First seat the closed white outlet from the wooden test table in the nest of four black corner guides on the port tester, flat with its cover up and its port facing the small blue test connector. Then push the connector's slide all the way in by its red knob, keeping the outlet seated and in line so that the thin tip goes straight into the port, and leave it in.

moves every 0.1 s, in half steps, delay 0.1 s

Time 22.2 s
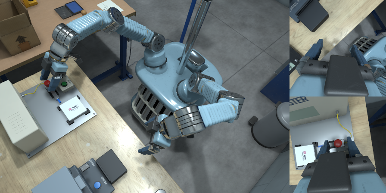C558 R417679368456581462435500576057e476663457 L519671312457590509521500598094e600661346

R500498503500500500460
R501498504500500500465
hold
hold
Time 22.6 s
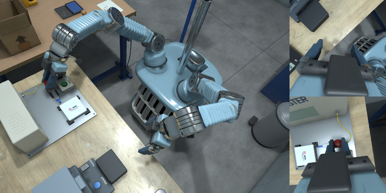C558 R417679368456581462435500576024e476663457 L519671312457590509521500598094e600661346

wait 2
R506498497
R510498493
R513498488
R515498487
R513498488
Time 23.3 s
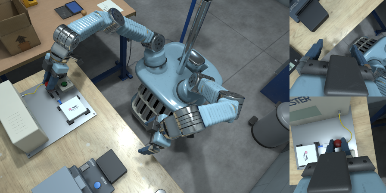C558 R419679366456581462435500576024e477663455 L519671312457590509521500598094e600661346

R512498492
R509498495
R506498497
hold
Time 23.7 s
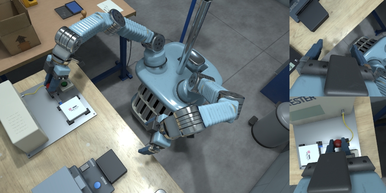C558 R420679364456581462435500576024e478663454 L519671312457590509521500598094e600661346

hold
R506498497500500500534
hold
hold
hold
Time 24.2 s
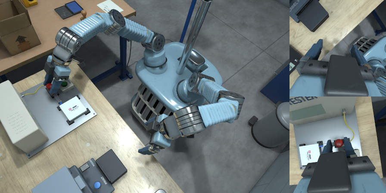C558 R421679364456581462435500576047e478663453 L519671312457590509521500598094e600661346

R501494504
R504488507
R511480512500500500536
R520466520
